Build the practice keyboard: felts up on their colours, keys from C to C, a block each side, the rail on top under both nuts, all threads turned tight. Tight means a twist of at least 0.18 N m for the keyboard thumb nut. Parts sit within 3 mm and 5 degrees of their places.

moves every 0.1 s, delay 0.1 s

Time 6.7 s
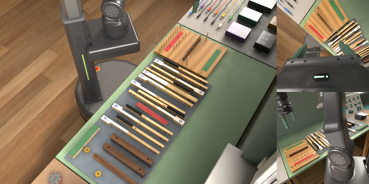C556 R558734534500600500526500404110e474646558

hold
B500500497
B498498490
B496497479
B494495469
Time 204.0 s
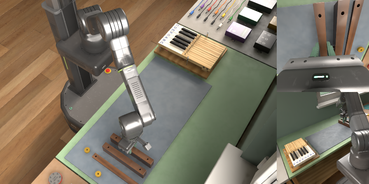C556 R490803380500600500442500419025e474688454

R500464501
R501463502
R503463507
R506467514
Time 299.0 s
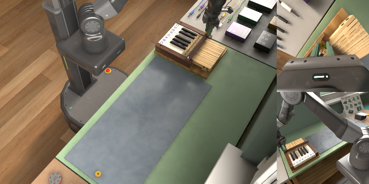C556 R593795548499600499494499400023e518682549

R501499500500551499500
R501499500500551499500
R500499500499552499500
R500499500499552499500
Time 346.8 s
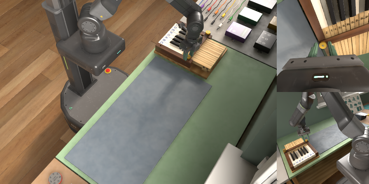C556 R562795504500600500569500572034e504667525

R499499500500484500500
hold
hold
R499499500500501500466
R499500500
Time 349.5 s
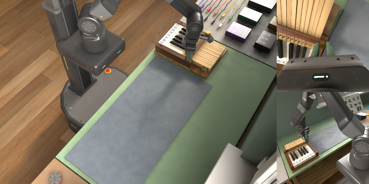C556 R562795504500600500465500406023e504668526

R499499500500551500500
R499499500500551500500
R499499500500550500500
R499499500500550500500
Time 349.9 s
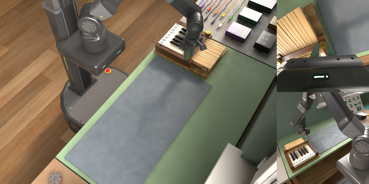C556 R562795504500600500409500459023e504668526

R499499500500551500500
R499499500500551500500
R499499500500551500500
R499499500500551500500
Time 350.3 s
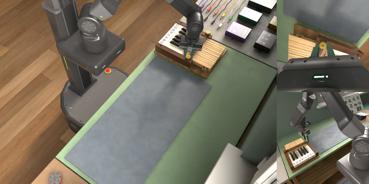C556 R562795504500600500406500535023e504668525

R499499500500550500500
R499499500500550500500
R499499500500551500500
R499499500500547500511
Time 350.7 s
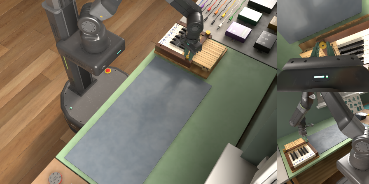C556 R562795504500600500459500591023e504668525

R499498500500529500500
R499498500500510500500
hold
R498500500500496500500
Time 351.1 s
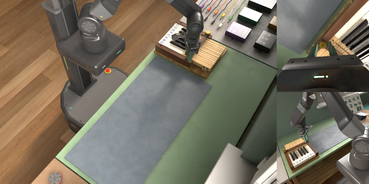C556 R562795504500600500484500599034e504668525

R499500500500477500500
R499499500500457500500
R499499500500449500500
R498499500500448500500
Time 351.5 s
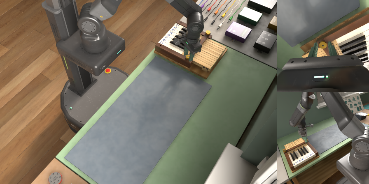C556 R562795504500600500435500576034e504668526

R499499500500447500500
R499499500500447500500
R499499500500448500500
R499499500500448500500
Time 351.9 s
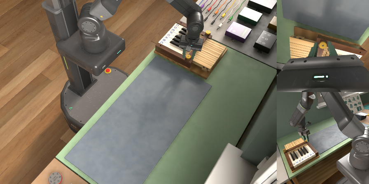C556 R562795504500600500400500505034e504668526

R499499500500447500500
R499499500500447500500
R499499500500448500500
R498499500500448500500
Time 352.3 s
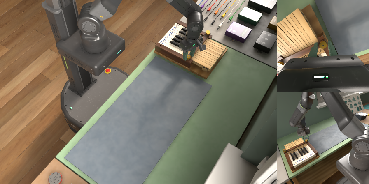C556 R562795504500600499428500431034e504668526

R498499500500447500500
R499499500500447500500
R499500500500448500500
R499500500500448500500
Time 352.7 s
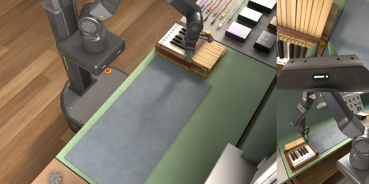C556 R562795504500600500501500400034e504667526

R499499500500447500500
R499499500500447500500
R499499500500448500500
R499499500500448500500
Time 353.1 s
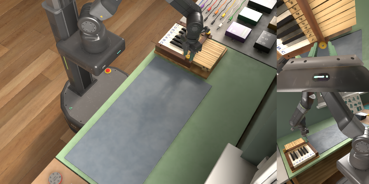C556 R562795504500600500573500432034e504668525

R499499500500447500500
R499499500500447500500
R499499500500448500500
R498499500500448499500
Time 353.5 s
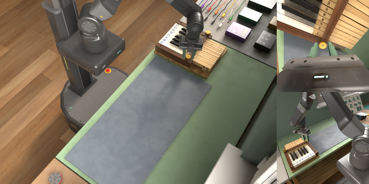C556 R562795504500600500600500507034e504668525

R498499500500447499500
R499499500500449500500
R499499500500459500500
R499500500500470500500
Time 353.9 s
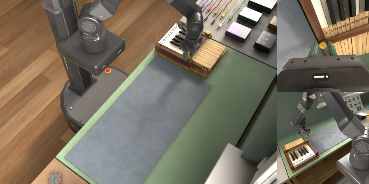C556 R562795504500600500569500572034e504668525

R499500500500484500500
R499500500500495500500
hold
hold
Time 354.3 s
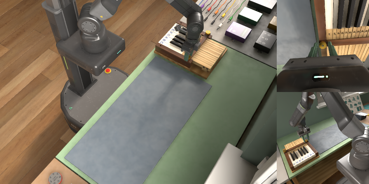C556 R562796504499600500558500582034e504668525

R499499500500500499466
hold
hold
hold
hold
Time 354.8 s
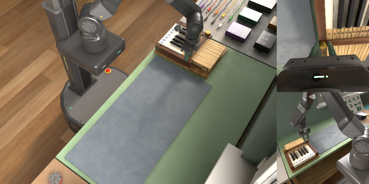C556 R562796504500600500558500582023e504668525

hold
R499499500500504500500
R499499500500523500500
R499499500500542500500
R499499500500550500500
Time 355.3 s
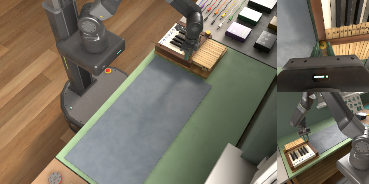C556 R562796504500600500576500565023e504668525

R499499500500552500500
R499499500500552500500
R499499500500552500500
R499499500500552500500
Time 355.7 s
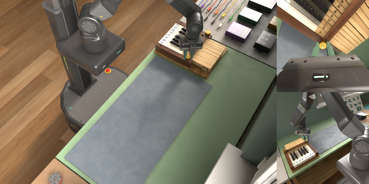C556 R562796504500600500600500491023e504668526

R499499500500552500500
R499499500500552500500
R499499500500552500500
R499499500500552500500
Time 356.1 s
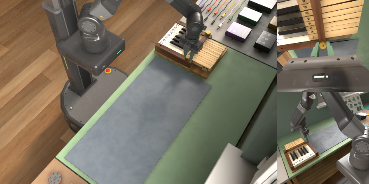C556 R562796504500600500563500422023e504668526

R499499500500552500500
R499499500500552500500
R499499500500552500500
R499499500500552500500
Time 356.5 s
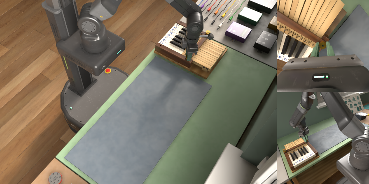C556 R562796504500600500487500401023e504668526

R499499500500548499500
R499499500500530499500
R499499500500510500500
hold
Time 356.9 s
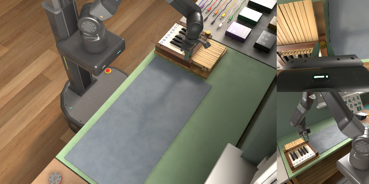C556 R562796504500600500436500423023e504668526

hold
R499499500500510500500
R499499500500521500500
R499499500500524500500
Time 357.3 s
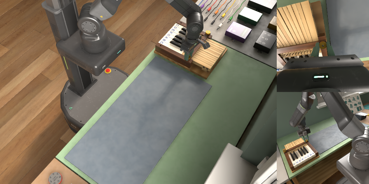C556 R562796504500600500428500431023e504668526

R499499500500524500500
R499499500500524500500
R499499500500524500500
R499498500500524500500
